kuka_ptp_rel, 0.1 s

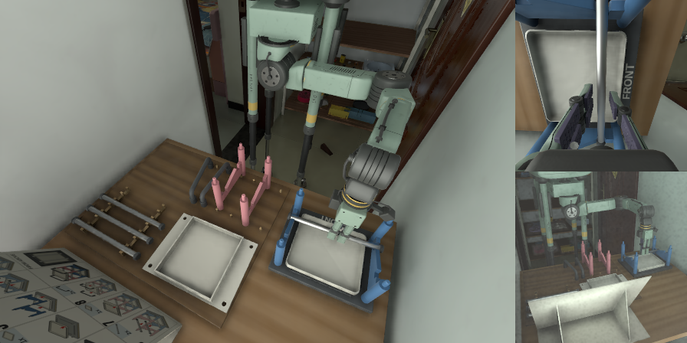R joints -83 94 85 95 -95 -95 81, 659 313 82, 0 0 -100, -100 5 0, 27. Torso joints 607. Base. Camera 1006 213 643, -62 -23 -75, -34 94 0

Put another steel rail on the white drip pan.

PTP_REL {A1 0.63, A2 1.52, A3 -1.34, A4 0.01, A5 -1.67, A6 -1.18, A7 -0.99}
SET_torso({t1 -1.2})
